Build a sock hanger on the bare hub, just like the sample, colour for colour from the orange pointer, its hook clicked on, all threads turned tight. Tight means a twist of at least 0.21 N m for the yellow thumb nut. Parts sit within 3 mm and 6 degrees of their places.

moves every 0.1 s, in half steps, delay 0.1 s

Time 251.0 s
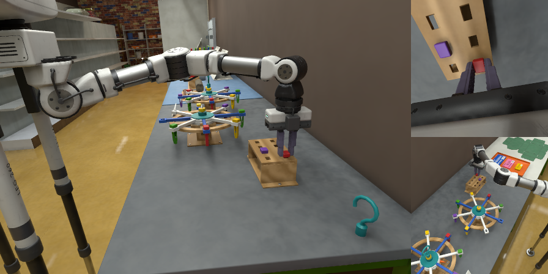C521 R551585416501600500600499506019e476523466

R500438500
R500426500
R500422500499500502500
R497422501
R494426506
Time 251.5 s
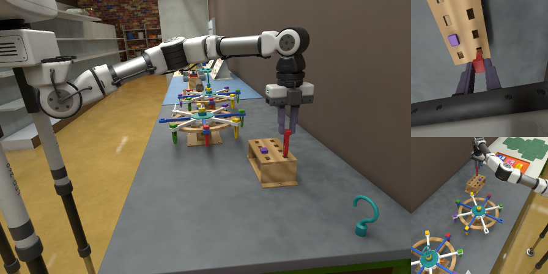C521 R551567416500600500600500506019e475516464

R479438525500494500500
R461452548500490500500e466476552
R441468575500486500500e447480582
R429478592500482500500e430480595
R420486600500480500500
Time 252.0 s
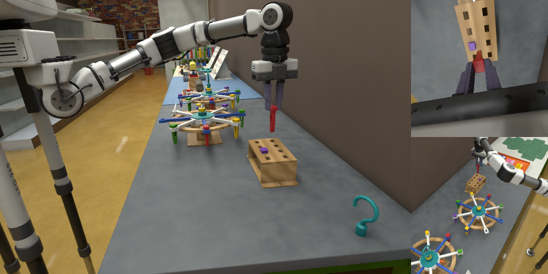C521 R541554428501600500599499514019e467508473

R418490601499480502500
R418492601499480502500
R418494601499478502500
R415496602500478500500
R415496602500480500500
